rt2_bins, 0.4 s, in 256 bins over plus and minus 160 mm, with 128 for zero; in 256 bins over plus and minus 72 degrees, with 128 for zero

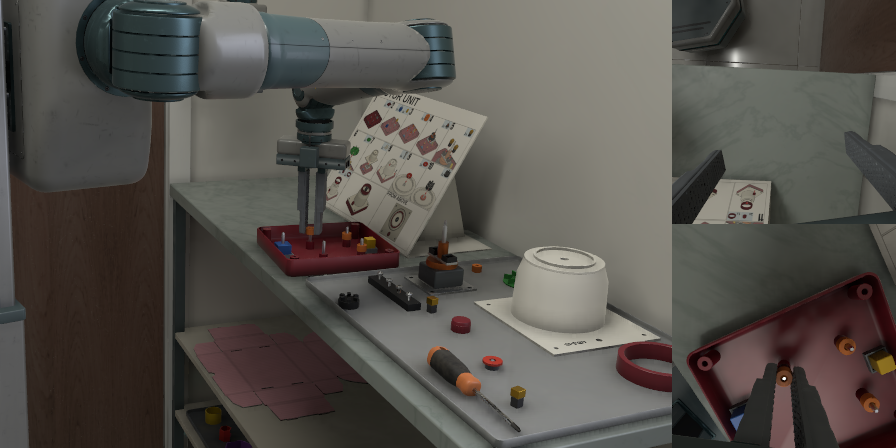R 549 98 48, 1 -1 -100, 66 -75 1, 16. L 595 447 267, 0 0 -100, 0 100 0, 128. Base. Camera -430 -1273 554, 58 76 -28, 81 -59 5

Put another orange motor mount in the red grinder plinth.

0 128 128 120 128 128 128 229 128 128 128 128 128 128 0 128 128 128
